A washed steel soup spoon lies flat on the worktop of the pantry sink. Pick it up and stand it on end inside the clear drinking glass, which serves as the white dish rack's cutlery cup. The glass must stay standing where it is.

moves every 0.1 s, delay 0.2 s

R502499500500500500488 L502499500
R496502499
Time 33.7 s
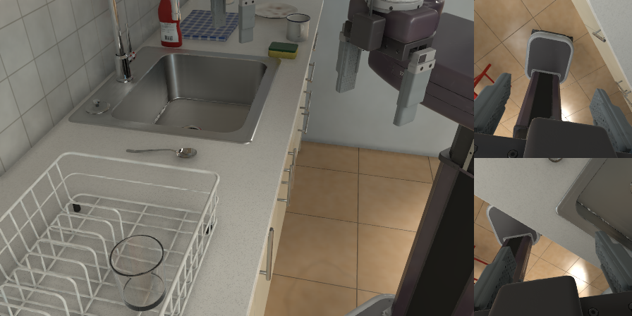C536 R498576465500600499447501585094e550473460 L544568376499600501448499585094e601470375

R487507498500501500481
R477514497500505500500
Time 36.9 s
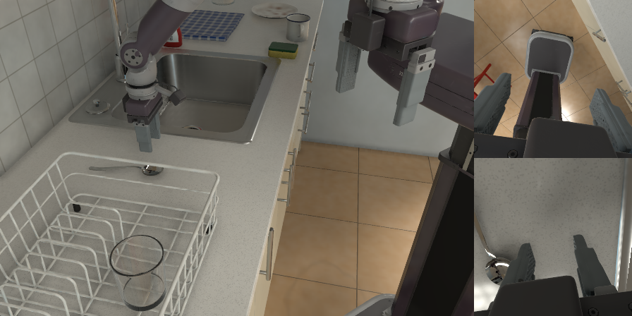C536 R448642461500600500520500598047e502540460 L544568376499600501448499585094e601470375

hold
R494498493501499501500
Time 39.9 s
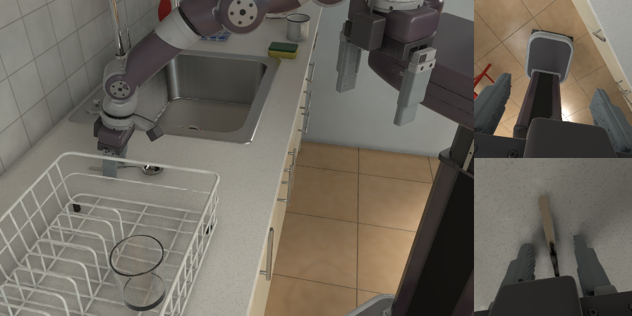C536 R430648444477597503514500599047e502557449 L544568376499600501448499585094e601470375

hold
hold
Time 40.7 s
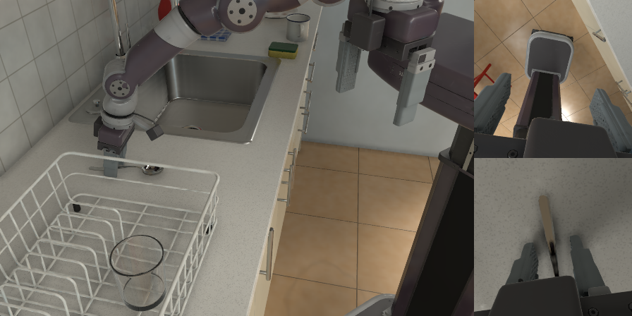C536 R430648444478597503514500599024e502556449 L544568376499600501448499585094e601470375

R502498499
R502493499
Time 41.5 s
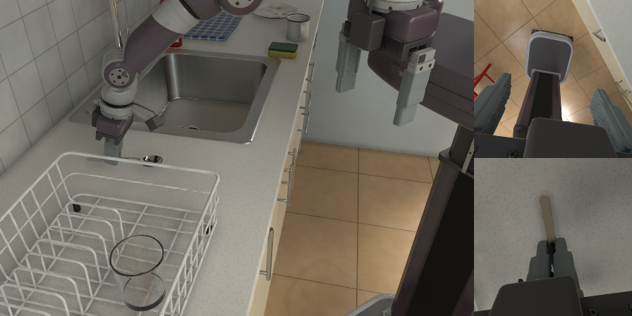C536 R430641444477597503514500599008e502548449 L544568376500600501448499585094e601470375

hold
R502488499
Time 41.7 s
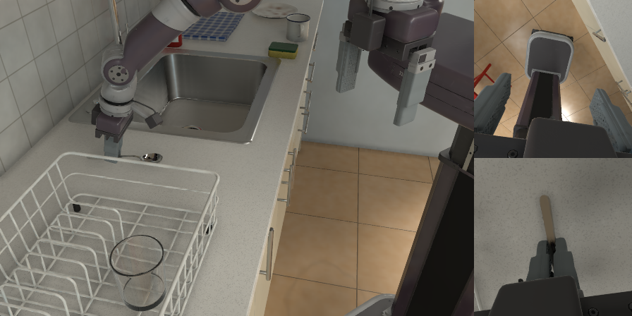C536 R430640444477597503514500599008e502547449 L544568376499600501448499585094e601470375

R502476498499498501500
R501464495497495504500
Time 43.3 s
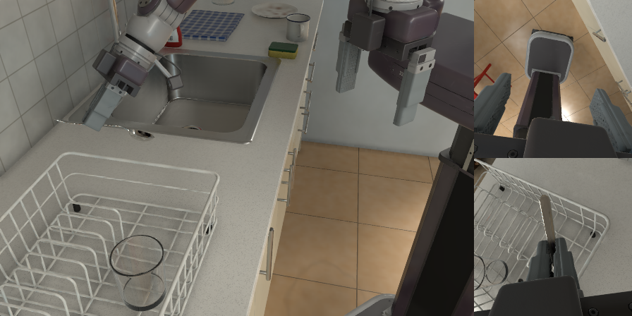C536 R437594404445569453451520585008e523514445 L544568376500600501448499585094e601470375

R518489446493486512500
R519490447493486512500
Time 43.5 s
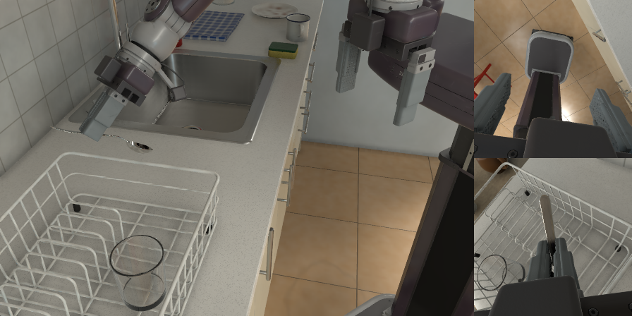C536 R440592392445561444441519579008e527518442 L544568376500600501448499585094e601470375

R519492448492486511500
R519493449492486511500e503523487 Le500500500
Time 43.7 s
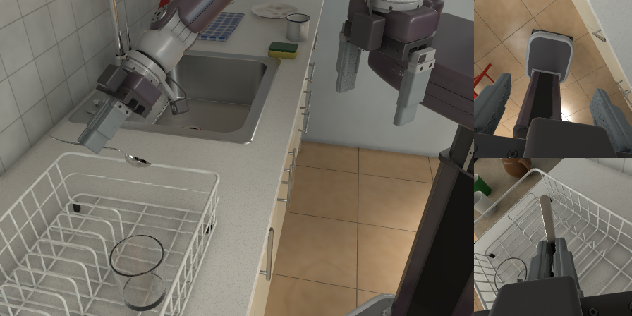C536 R443590381445553435432517571008e530522440 L544568376500600501448499585094e601470375

R520494451492486512500e498517485
R520495455492486512500e496515485
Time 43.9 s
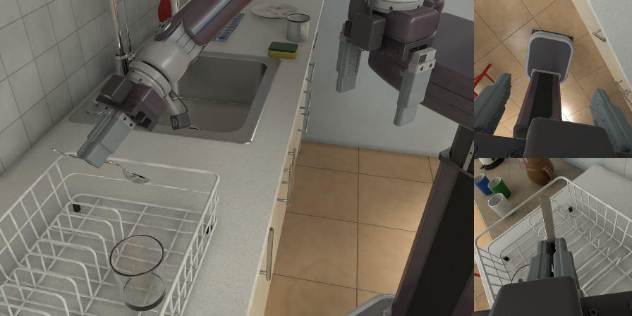C536 R447588370448545427424515563008e532527437 L544568376499600501448499585094e601470375

R519496461492486512500e494516486 Le501502500
R517498470493487510500e493515489 Le500500500
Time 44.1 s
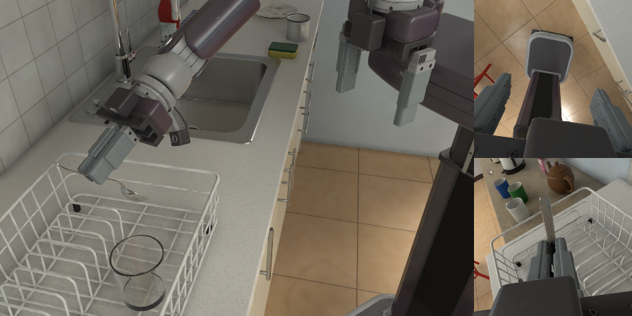C536 R450587359452537420417510555008e532531434 L544568376499600500448499585094e601470375

R514500477494489509500e493515491 Le499498500
R511505483496492506500e493512492
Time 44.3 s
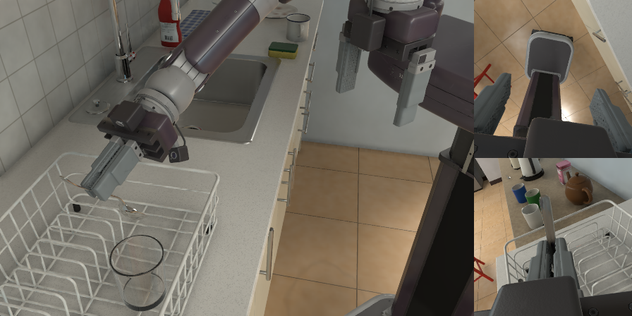C536 R454587352457529414411506546008e531534431 L544567376499600501448499585094e602471375

R508507488498495504500e493508493
R505504494
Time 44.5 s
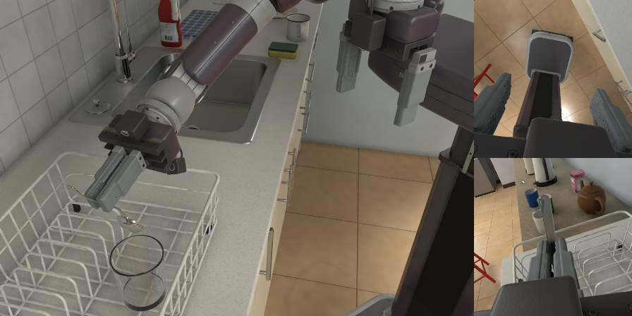C536 R456587347462523410408502539008e530537429 L544568376499600501448499585094e602470375

hold
hold
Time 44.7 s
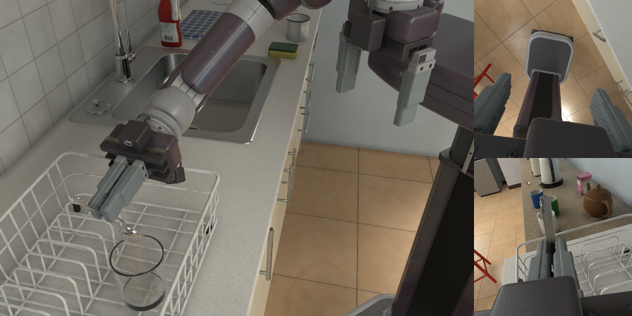C536 R457589345464521409407500537008e528539427 L544568376499600501448499585094e602470375

hold
hold
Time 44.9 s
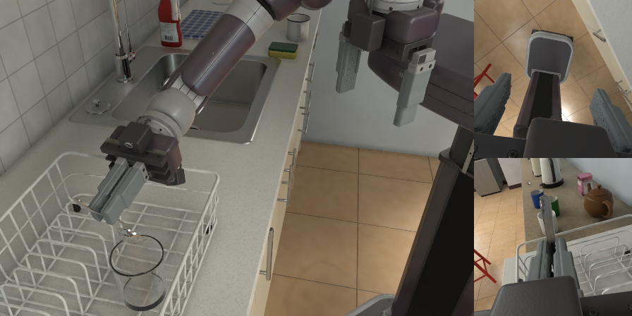C536 R457589345464521409407500537008e528539427 L544568376499600501448499585094e602470375

hold
R501500500
hold
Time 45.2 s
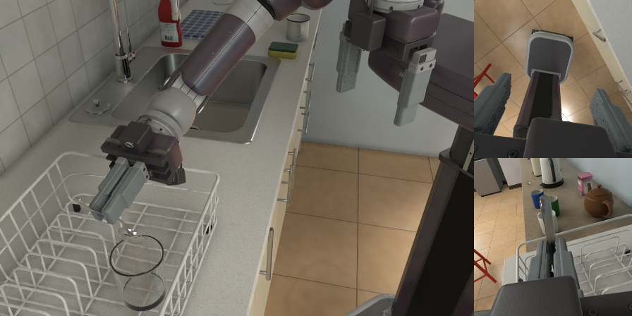C536 R457589345464521409407500537008e528539427 L544568376499600501448499585094e602470375

hold
R501499501
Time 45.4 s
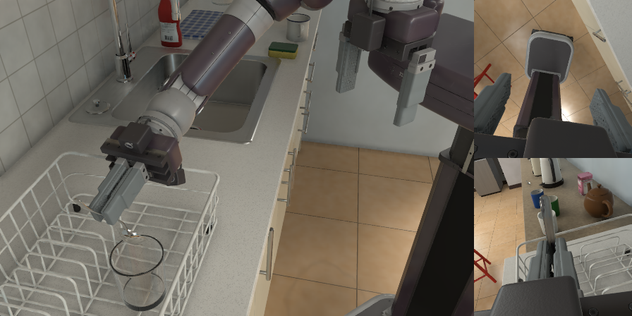C536 R457589345464521409407500537008e528539427 L544568376499600501448499585094e602470375

hold
hold
R504503499499500500500
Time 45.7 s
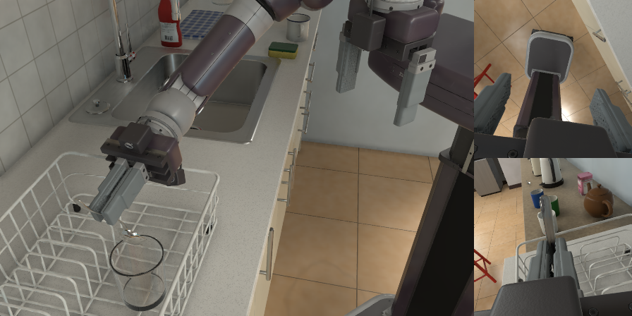C536 R457589345464521409407500537008e528539427 L544568376499600501448499585094e602470375

R506509499
R505516499
R503521499
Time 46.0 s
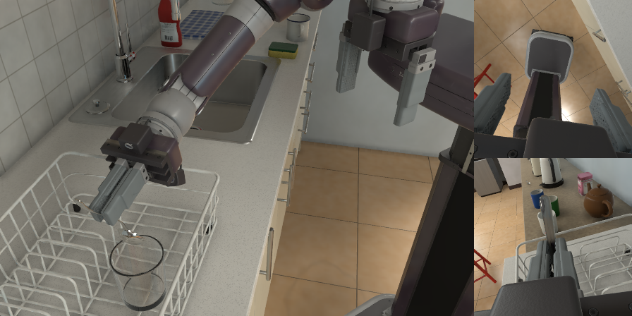C536 R458590345464521409407500537008e528540427 L544568376499600501448499585094e602470375

R502526500
R502529500500500501500e492519496
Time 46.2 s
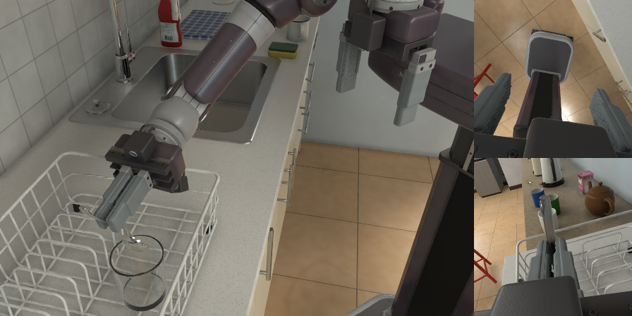C536 R458594345464521409407500537008e528542427 L544568376499600501448499585094e602470375

R502526500
R502521501500500500500
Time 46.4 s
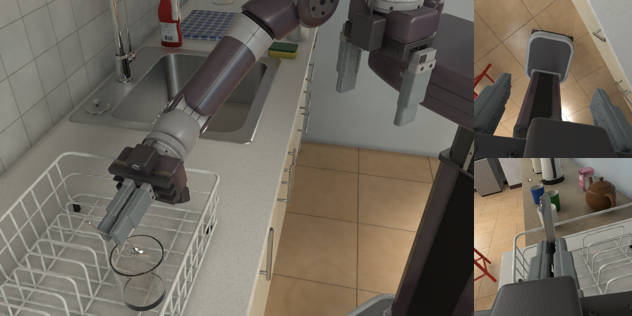C536 R459599344464521409407500536008e528547426 L544568376499600501448499585094e602470375

R501514501
R501509501
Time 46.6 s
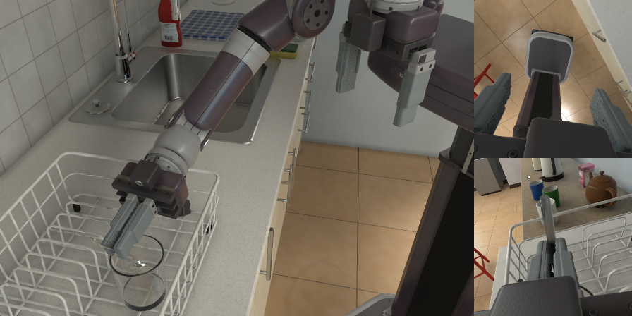C536 R459606344464520409407500536008e526551425 L544568376499600501448499585094e602470375

R501504500
R502501500
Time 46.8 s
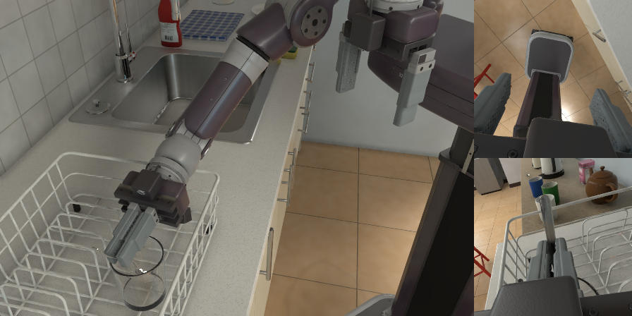C536 R459609344465520409407500536008e525554425 L544568376499600501448499585094e602470375

hold
hold
